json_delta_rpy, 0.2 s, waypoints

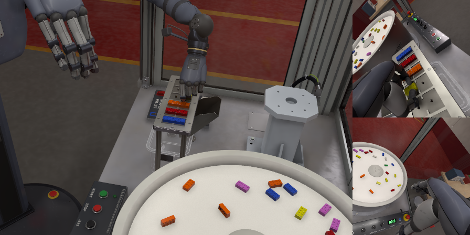R 611 -10 1379, 0 0 -100, 100 0 0, 96, tips 15 -12 123, 21 106 124, 4 106 125, -13 107 122, -28 104 102. L 432 459 975, -3 2 -100, -60 80 3, 4, tips 19 -33 107, 18 -59 108, 7 -45 63, -10 -43 56, -22 -41 51. Base. Camera 1146 -296 1721, -55 56 -62, 68 73 6

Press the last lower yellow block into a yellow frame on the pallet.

{"right": {"position": {"x": -0.7, "y": -0.6, "z": 0.7}, "rotation": {"roll": 0.1, "pitch": 0.0, "yaw": 0.0}}, "left": {"position": {"x": -0.5, "y": -1.6, "z": 1.3}, "rotation": {"roll": 0.8, "pitch": -1.4, "yaw": 0.0}, "grip": 0.00, "thumb": {"thumb_x": 0.8, "thumb_y": -18.8, "thumb_z": -14.1}, "index": {"index_x": 4.8, "index_y": 19.2, "index_z": -14.1}, "middle": {"middle_x": 0.0, "middle_y": 0.0, "middle_z": -0.1}, "ring": {"ring_x": 0.2, "ring_y": 0.5, "ring_z": 0.1}, "little": {"little_x": 0.6, "little_y": 0.7, "little_z": 0.2}}, "base": {"forward": -0.1, "left": 0.1, "turn_left": 0.0}}
